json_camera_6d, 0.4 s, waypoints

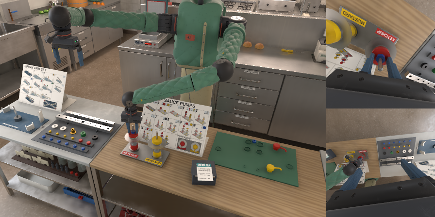R -439 -219 1167, 0 83 55, -97 -13 20, 110. L -173 127 1422, 1 84 55, -99 -8 13, 36. Base. Camera 1044, 0 -84 -55
{"right": {"position": [-0.439, -0.219, 1.167], "rotation": [-0.240, 0.535, -0.810, -0.971, -0.134, 0.199], "gripper": 0.110}, "left": {"position": [-0.173, 0.127, 1.422], "rotation": [-0.153, 0.544, -0.825, -0.988, -0.077, 0.132], "gripper": 0.036}, "base": [0.000, 0.000, 0.000]}

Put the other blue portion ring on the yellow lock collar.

{"right": {"position": [-0.439, -0.219, 1.166], "rotation": [-0.240, 0.535, -0.810, -0.971, -0.135, 0.198], "gripper": 0.110}, "left": {"position": [-0.166, 0.076, 1.387], "rotation": [-0.145, 0.539, -0.830, -0.989, -0.069, 0.128], "gripper": 0.036}, "base": [0.000, 0.000, 0.000]}
